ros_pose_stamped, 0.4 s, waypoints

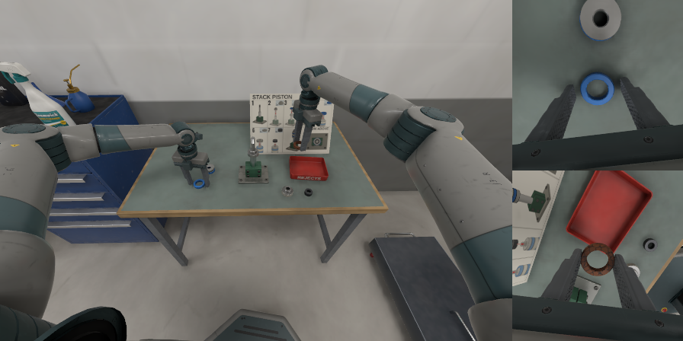R 775 -81 948, -1 0 -100, -90 -44 0, 49. L 629 344 794, 0 0 -100, -1 -100 0, 70. Base. Head 8 45. Camera 137 13 1415, 69 10 -71, 14 -99 0
right_pose: {position: {x: 0.7749, y: -0.0807, z: 0.9481}, orientation: {x: 0.850, y: -0.527, z: -0.004, w: 0.000}}
right_gripper: {position: 0.0491}
left_pose: {position: {x: 0.6290, y: 0.3436, z: 0.7944}, orientation: {x: 1.000, y: -0.003, z: -0.001, w: 0.000}}
left_gripper: {position: 0.0700}
base: {forward: 0.0000, left: 0.0000, turn_left: 0.000}
head: {pan: 0.144, tilt: 0.788}

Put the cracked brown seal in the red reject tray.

right_pose: {position: {x: 0.7901, y: -0.1425, z: 0.8504}, orientation: {x: 0.854, y: -0.520, z: -0.003, w: 0.003}}
right_gripper: {position: 0.0369}
left_pose: {position: {x: 0.6290, y: 0.3434, z: 0.7945}, orientation: {x: 1.000, y: -0.003, z: -0.001, w: 0.000}}
head: {pan: 0.144, tilt: 0.787}
